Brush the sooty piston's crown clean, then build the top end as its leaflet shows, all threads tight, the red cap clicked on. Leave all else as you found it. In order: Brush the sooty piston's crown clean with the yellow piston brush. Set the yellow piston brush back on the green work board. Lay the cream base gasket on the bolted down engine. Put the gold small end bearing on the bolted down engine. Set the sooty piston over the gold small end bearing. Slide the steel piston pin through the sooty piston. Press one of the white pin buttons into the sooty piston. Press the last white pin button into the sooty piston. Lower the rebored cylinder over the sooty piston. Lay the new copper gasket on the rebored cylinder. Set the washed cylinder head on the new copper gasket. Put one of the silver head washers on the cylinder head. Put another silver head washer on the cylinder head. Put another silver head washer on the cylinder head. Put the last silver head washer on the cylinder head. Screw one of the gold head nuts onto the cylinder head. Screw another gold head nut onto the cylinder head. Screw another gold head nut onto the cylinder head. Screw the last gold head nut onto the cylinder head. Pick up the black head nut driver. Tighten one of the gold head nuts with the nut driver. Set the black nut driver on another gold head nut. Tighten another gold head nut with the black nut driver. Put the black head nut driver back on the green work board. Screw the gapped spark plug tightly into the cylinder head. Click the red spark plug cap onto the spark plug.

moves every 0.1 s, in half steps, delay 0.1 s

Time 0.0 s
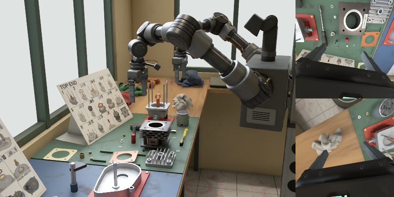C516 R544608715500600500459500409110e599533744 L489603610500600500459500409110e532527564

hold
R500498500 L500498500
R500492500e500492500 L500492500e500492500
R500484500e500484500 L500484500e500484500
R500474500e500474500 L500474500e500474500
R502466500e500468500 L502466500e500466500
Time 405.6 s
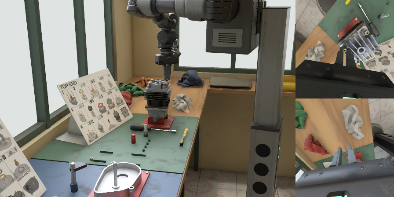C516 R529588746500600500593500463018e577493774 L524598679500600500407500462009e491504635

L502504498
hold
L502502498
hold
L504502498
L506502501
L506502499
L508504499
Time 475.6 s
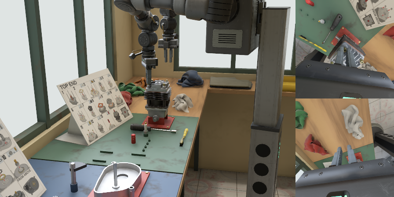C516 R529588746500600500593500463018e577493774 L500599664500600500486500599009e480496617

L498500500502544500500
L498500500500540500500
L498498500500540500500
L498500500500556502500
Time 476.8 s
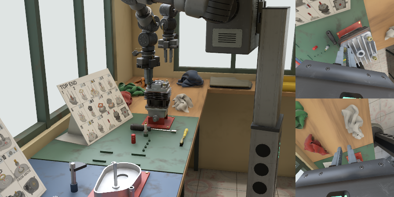C516 R529588746500600500593500463018e577493774 L500599664501600500582499557009e483488621

L500498502500586502500
L500500502500610500500e500498500
L500500502500622500500e498500498
L500500502502622500500
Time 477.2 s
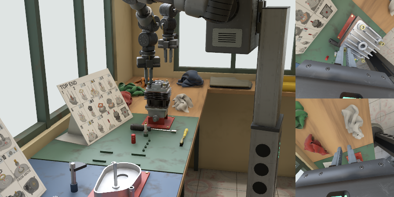C516 R529588746500600500593500463018e577493774 L500599664500600500600500504009e484488622

L500500502502626500500e498502498
L500500502500624500500
L500500502500624500500e498502498
L500500502500624500500e500498500
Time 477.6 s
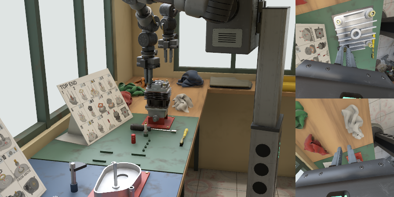C516 R529588746500600500593500463018e577493774 L500599664500600500572500431009e484488622

L500500502502624500500e495510495
L500500500502622500500
L500500500502622500500
L500498500500600502500
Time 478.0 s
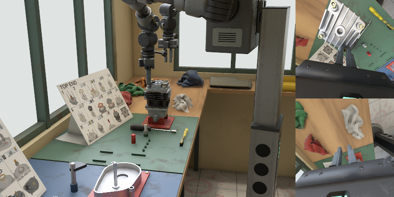C516 R529588746500600500593500463018e577493774 L500599664500600501501501400009e484488621

L500498500500558502500
L500498500500520500500
hold
L500498500500500500500
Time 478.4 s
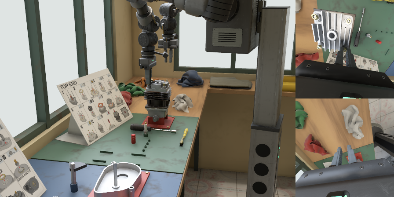C516 R529588747500600500593500463018e577493774 L500599664500600500466501406009e485486623

L500498500500500500506
hold
hold
hold
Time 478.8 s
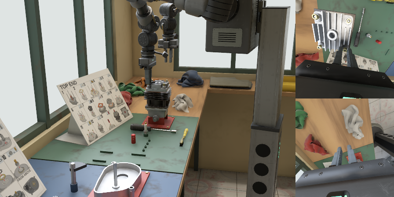C516 R529588747500600500593500463018e577493774 L500599665500600500466500406015e485485623

L500502498500492500500
L500502500500454500500
L500500500500412500500
L500500500500384500500
L500500498500378500500
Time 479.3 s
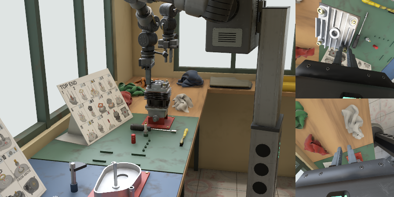C516 R529588747500600500593500463018e577493774 L500599665500600500491500400015e484487622

L500500498500376500500
L500500500500376500500
L500500500500374500500
L500500500500376500500
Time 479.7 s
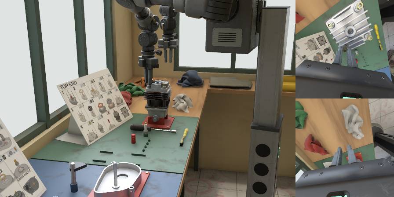C516 R529588746500600500593500463018e577493774 L500599664500600500565500424015e481493619

L500500500500376500500
L500500500500376500500
L502500498500376498500e493522489
L500500500500374500500
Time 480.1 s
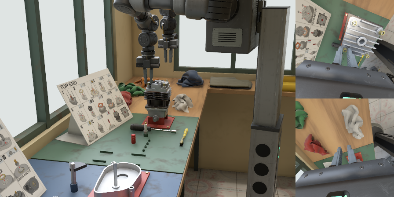C516 R529588747500600500593500463018e577493774 L500599665500600500600500494015e479498616

L500500500500376500500
L500500500500376500500
L500500498500376500500
L500500498500376500500
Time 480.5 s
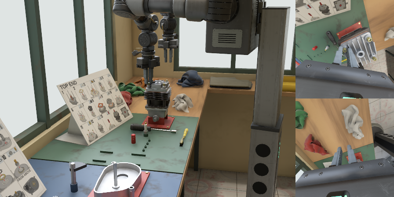C516 R529588747500600500593500463018e577493774 L500599665500600500566500575015e478504614

L500500500500376500500e500500502
L500500500500376498500
L500498500500378500500e500496502
Re500504500 L502500500500376498500e502498502
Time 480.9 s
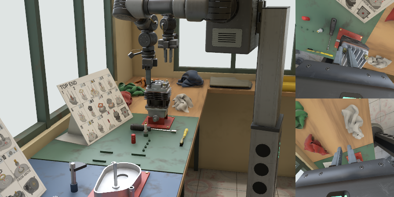C516 R529588746500600500593500463018e577493774 L500599665500600501502499600015e478505614

L500500500500376500500
L500500500500374500500e500494504
Re502500500 L502502498500376498500e502498502
L500498500500378500500
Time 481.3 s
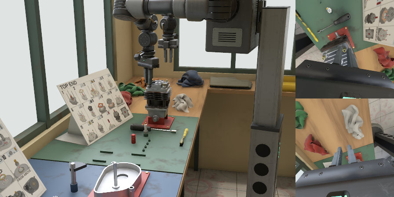C516 R529588747500600500593500463018e577493774 L500600664500600500429500570015e478506614

Re500502500 L500498500500376498500e500498500
Re500500500 L500500500500384498500e500498502
L500500500500420500500
hold
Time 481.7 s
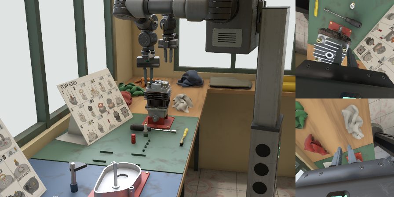C516 R529588747500600500593500463018e577494774 L500599665500600501400500491015e478505614

L500498500500492500500
L500500498500500500493
hold
hold
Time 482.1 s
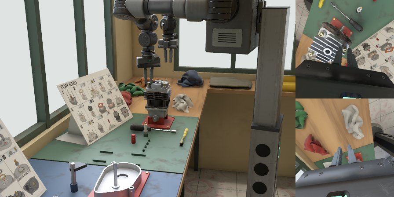C516 R529588747500600500593500463018e577494774 L500599665500600500402500482015e478505614

hold
L500500500500508500500
L500500500500544500500
L500500500500588500500
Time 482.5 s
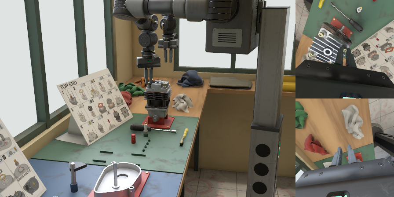C516 R529588747500600500593500463018e577494774 L500599664500600500401500484009e478505614

L500500500500616500500e505472509
L500500500500624500500
L500500500500624500500
L500500500500624502500
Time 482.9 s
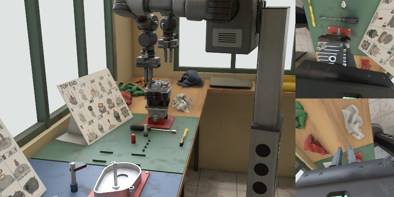C516 R529588746500600500593500463018e577493774 L500600664500600500411500546009e478501615

L500500500500624502500e509472513
L500500500500626502500
L500500500500624500500
L500498500500624500500e511470511
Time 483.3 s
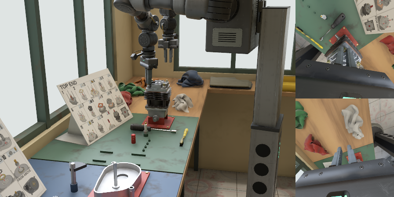C516 R529588746500600500593500463018e577493774 L500600664500600500482500598009e480495618

L500498500500624500500
L500498500500624500500
L500498502500624500500
L500498502502624500500e514470514
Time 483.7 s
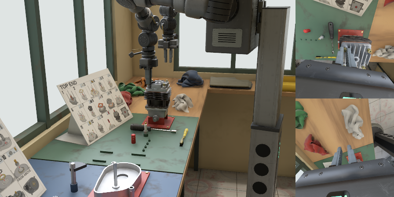C516 R529588746500600500593500463018e577494774 L500600664500600500549500587009e482492620

L500498502502624500500e507484507
L500498502502624502500
L500498502500624502500e498498498
L500498502500624500500e500500500
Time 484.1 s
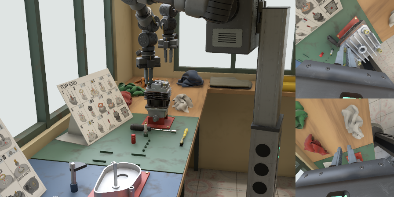C516 R529588746500600500593500463018e577493774 L500600664500600500599500515009e484488622

L500498502500624500500e495504493
L500498502502624500500e498500498
L500498502502624500500e500498500
L500498502500624500500e498500498
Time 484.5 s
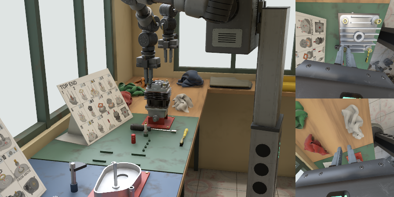C516 R529588746500600500593500463018e577493774 L500600664500600500580500439009e484488622

L500498502500626500500
L500498500500626500500
L500498500502626500500
L500498500500616500500
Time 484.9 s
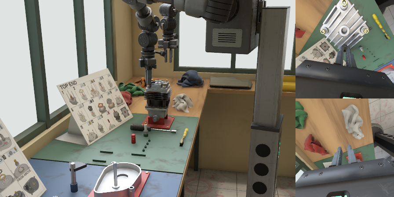C516 R529588746500600500593500463018e577493774 L500600664500600500520500402009e484487622

L500498500500580500500
hold
hold
hold
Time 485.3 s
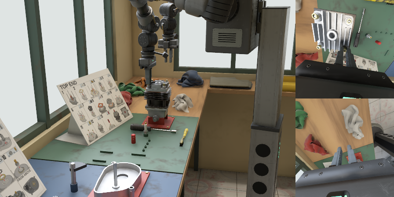C516 R529588747500600500593500463018e577493774 L500600664501600500466500406009e486485624

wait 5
L500496500500500500506
hold
hold
hold
